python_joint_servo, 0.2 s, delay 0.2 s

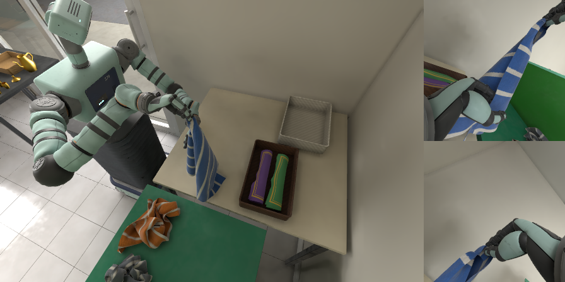R joints 90 60 -52 113 37 -90 102, 649 -143 431, 82 -1 -57, 57 -1 82, 0, tips 13 32 105, 18 42 106, 3 41 105. L joints 56 13 -28 85 66 -39 74, 603 -120 223, -8 -98 -16, -100 8 0, 19, tips 13 -23 105, 18 -55 105, 4 -55 105. Torso joints 176. Base. Camera 889 -484 838, -28 54 -79, 92 38 -7
right.servo_j([1.570, 1.049, -0.912, 1.980, 0.647, -1.564, 1.779])
right.gripper.move(0.000)
right.move_thumb(0.013, 0.032, 0.105)
right.move_index(0.018, 0.042, 0.106)
right.move_middle(0.003, 0.041, 0.105)
left.servo_j([0.982, 0.226, -0.483, 1.478, 1.152, -0.673, 1.298])
left.gripper.move(0.019)
left.move_thumb(0.013, -0.023, 0.105)
left.move_index(0.018, -0.055, 0.105)
left.move_middle(0.004, -0.055, 0.105)
torso.move(0.176)
base.move(0.000, 0.000, 0.000)

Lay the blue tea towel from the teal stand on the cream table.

right.move_thumb(0.019, 0.072, 0.080)
right.move_index(0.014, 0.015, 0.089)
right.move_middle(0.005, 0.028, 0.097)
left.servo_j([0.945, 0.223, -0.508, 1.471, 1.132, -0.654, 1.260])
left.move_thumb(0.013, -0.023, 0.104)
base.move(0.000, 0.000, 0.001)
